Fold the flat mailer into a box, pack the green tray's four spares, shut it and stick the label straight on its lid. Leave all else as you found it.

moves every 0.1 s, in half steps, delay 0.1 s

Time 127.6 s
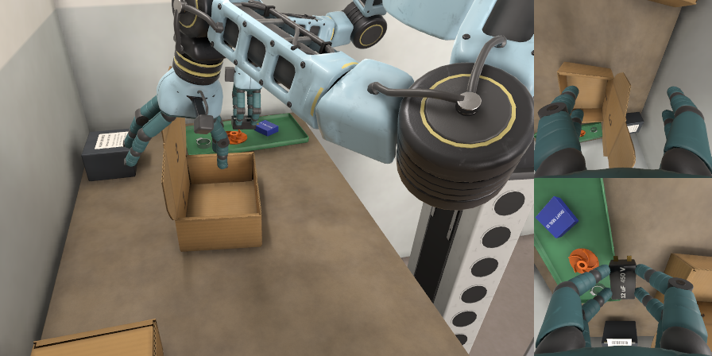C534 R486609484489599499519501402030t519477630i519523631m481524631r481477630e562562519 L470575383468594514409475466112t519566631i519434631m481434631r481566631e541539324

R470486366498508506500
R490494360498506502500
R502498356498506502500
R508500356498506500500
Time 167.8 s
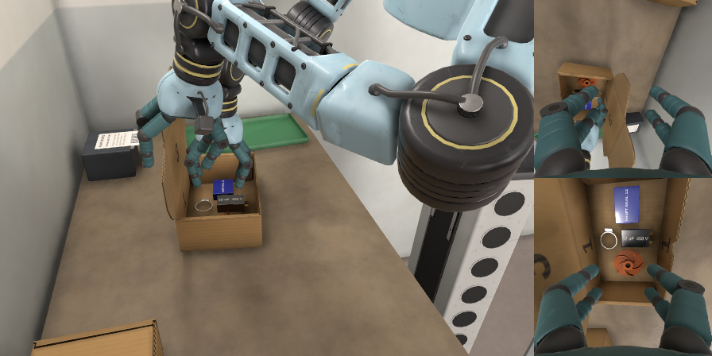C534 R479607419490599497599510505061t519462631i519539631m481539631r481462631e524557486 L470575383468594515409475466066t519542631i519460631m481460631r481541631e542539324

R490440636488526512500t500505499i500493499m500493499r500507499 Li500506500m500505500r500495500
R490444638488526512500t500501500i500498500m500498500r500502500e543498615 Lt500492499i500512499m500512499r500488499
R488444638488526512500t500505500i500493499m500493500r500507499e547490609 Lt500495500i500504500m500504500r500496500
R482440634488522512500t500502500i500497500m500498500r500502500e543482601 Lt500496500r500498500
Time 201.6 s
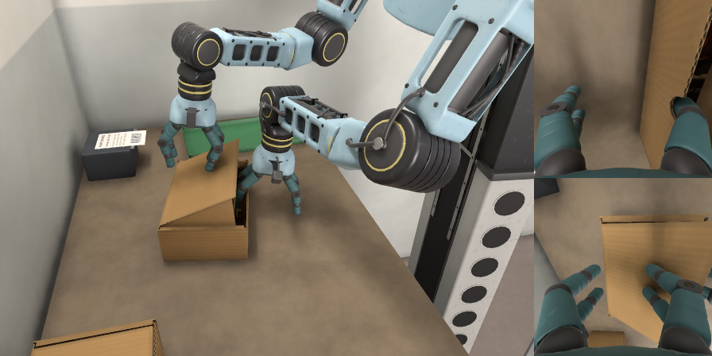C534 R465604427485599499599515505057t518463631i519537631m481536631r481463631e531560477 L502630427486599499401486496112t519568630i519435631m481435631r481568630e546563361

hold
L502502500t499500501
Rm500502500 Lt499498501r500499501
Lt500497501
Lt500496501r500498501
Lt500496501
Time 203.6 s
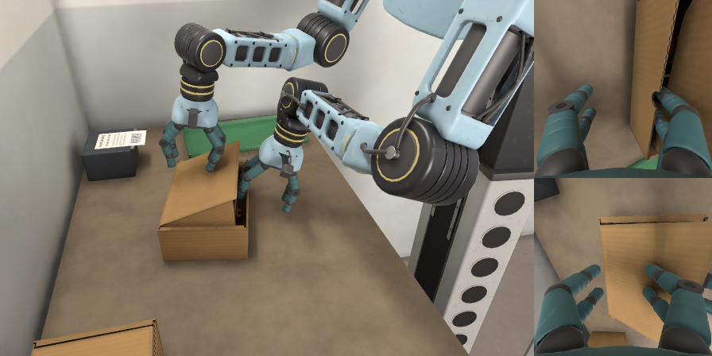C534 R465604427483599499599517503057t518463631i519537631m481536631r481463631e532561477 L501624424466594499406465497080t518549634i519453635m481453635r481549635e549563355

R504506502 L518456496500500512500t500495499i500509499m500510499r500489499
R506510502500500502500 L542438491500500498500t500494498i500510498m500510498r500488498
R510518502500500506500m500503500 L548430481500498488500t500493498i500512497m500512497r500486497
R516524500500500508500 L532440466500498484500t500490497i500514496m500514496r500485496
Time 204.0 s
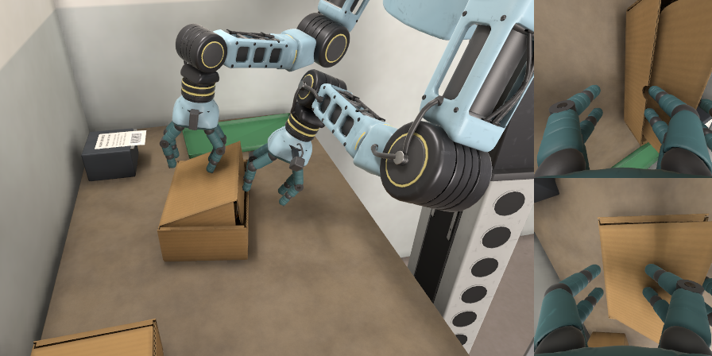C534 R465605427483599500598517503057t518463631i519537631m481537631r481463631e532561477 L503617423456590499410456497062t518541633i519463634m481463634r481538634e551563351

R518530500500500510500 L509456456500496484500t500503499i500491498m500491498r500508498
R516532500500500510500 L491470448500496486500t500506499
R514530502500500508500 L481476446502496486500t500505500i500489500m500489500r500511500
R510526502500500506500 L477476446502496488500e500484464
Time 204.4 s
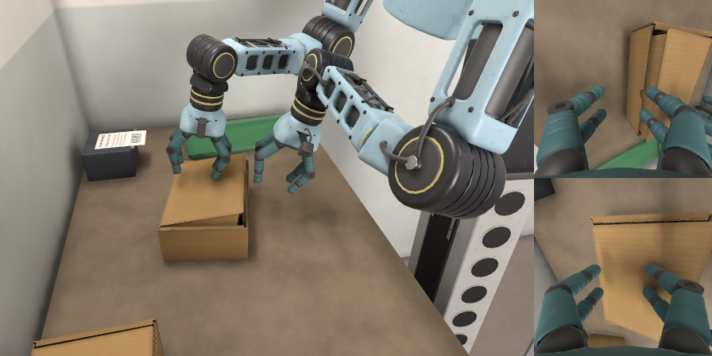C534 R467609427478598499598522503057t518463631i519537631m481537631r481463631e535563479 L506609417464593499407464495059t518539631i519464632m481465631r481535631e552561345

R508522502 L475476446502496488500t500497500i500505500m500506500r500494500
R504516500 L477478446500494490500t500489499i500518497m500518497r500481497
L475478446500494490500t500495500i500504500m500504500r500496500
L475478448500494490500t500496499i500505499m500505499r500495499
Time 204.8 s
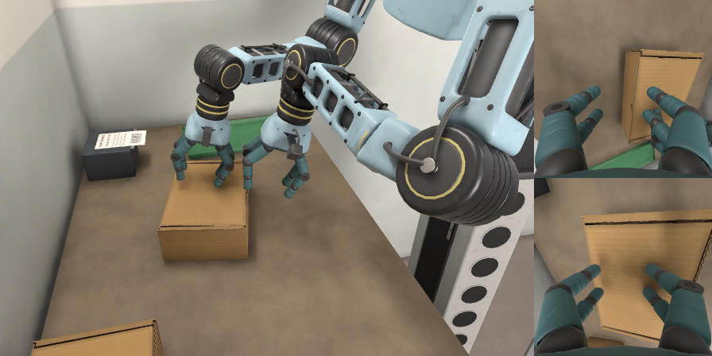C534 R468613427476597499597524503058t518463631i519537631m481537631r481463631e537564480 L503605407471596499405471492056t518537631i519465631m481466631r481534631e552558339

R500494500 L473478450500496490500t500498501i500498501m500497501r500503501
R500474502i500501501 L469482452502496490500t500498500i500499500
R500450512500500510500t500503500i500496500m500497500r500504500 L462484460502496490500t500499500i500501500m500501500r500499500
R498426532500500524500t500507499i500488499m500487499r500511499e522510534 L456488465502494490500t500494499i500512498m500512498r500488498
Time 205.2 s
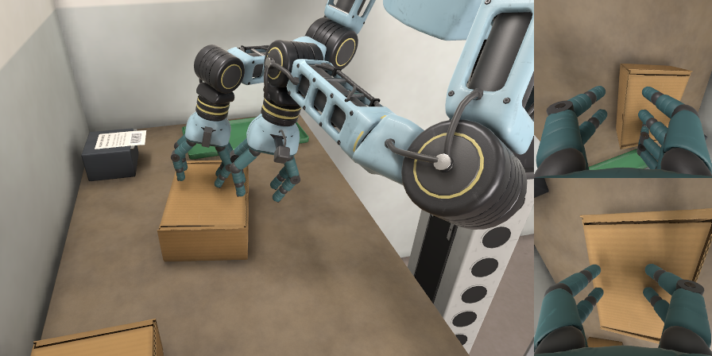C534 R468612427476597499597524503058t518463631i519537631m481538631r481463631e537564480 L498602399476597499403476489047t518532631i519469631m481469631r481531631e551554334

R499426554498500540500t500515497i500477495m500475495r500522495 L450492477500494492500t500495500i500505500m500505500r500495500
R503436568497500552500t500504500i500495500m500495500r500505500 L442498485500494492500
R519456572499500562500i500503501m500503501r500497501 L436502491500494492500t500496501i500501501m500501501r500499501
R543474565499500568500 L432502493500494492500t500497500i500504500m500504500r500496500
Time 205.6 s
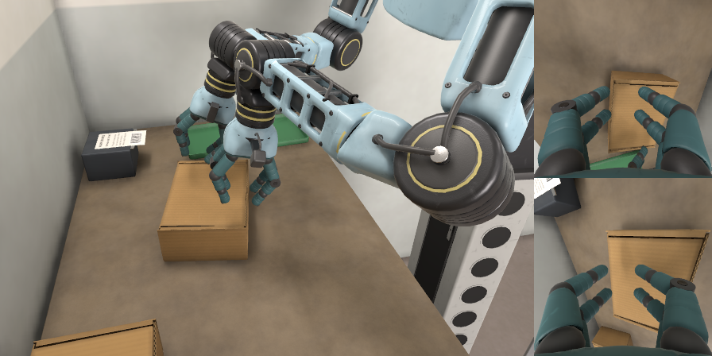C534 R468601434459591498591541502032t519474629i519522629m481522629r481478629e542566489 L490601394482598499403482486036t518527631i519475631m481475631r481525631e547552334

R569490553499500572500t500499501i500504501m500504501r500496501 L432502493500494494500t500490497i500517495m500517495r500483495
R594502539499500572500 L432502493500494494500t500496499i500505499m500505499r500495499
R588510533497498574500t500502499i500496499m500496499r500504499 L432502491502496494500t500489497i500515495m500514495r500486495
R562516531497496574500t500506499i500490498m500490498r500510498 L432502491502494494500t500499501i500497502m500498502r500503502
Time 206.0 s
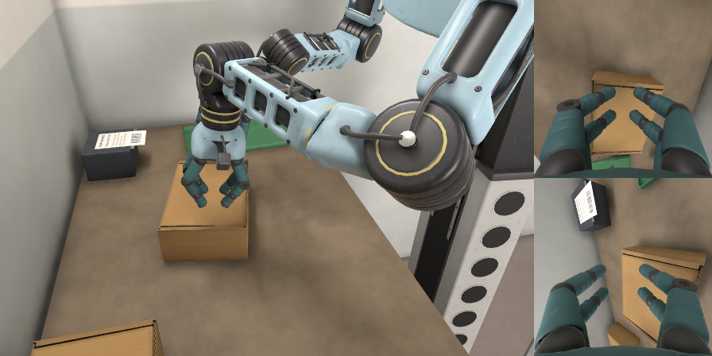C534 R475598444428569499569572502042t518470631i519529631m481529631r481471631e559567507 L479601393487599499402487483019t518520629i519484629m481484629r481515629e540551339

R510518530497490564500t500503500i500497500m500497500r500503500 L438504493502496494500t500499501i500498502m500499502r500502502
R450520529497488546500t500506499i500492498m500492498r500508498 L448504495500496496500i500498502m500498502r500502502
R402518531498486532500t500499501i500504501m500503501r500497501 L464502498t500493498i500512496m500511496r500488496
R376516532498488522500 L480500498500498500500t500498499i500503499m500503499r500497499
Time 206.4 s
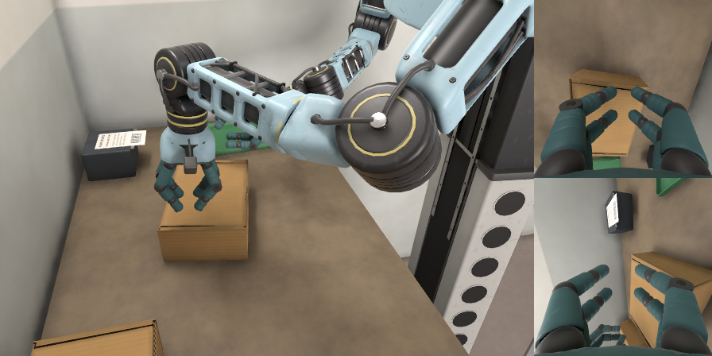C534 R479600449408539495539592502032t518475631i519523630m481523630r481477630e567564516 L468602391491600500402491480017t518518630i519484630m481484630r481516630e533549344

R368512534498488518500i500505501 Lt500492498i500512496m500512496r500488496
R368510534498490516500t500499500 Lt500503502i500492503m500493503r500507503
R366510534498490516500i500500501
R366512534498490514500 Lr500509503
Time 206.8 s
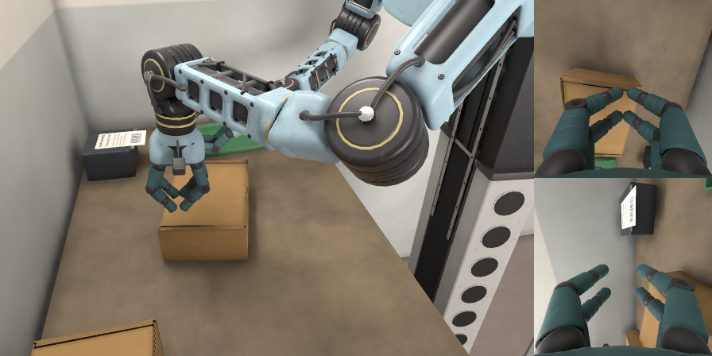C534 R458602454405527488527596503036t518474631i519526631m481526631r481474631e556563516 L465602391491600500403491480003t518512629i519493628m481492628r481508628e532548345

R379516549498490514500t500501500i500499500m500499500r500501500
R407522573500490512500
R441534593
R473548604500496504500
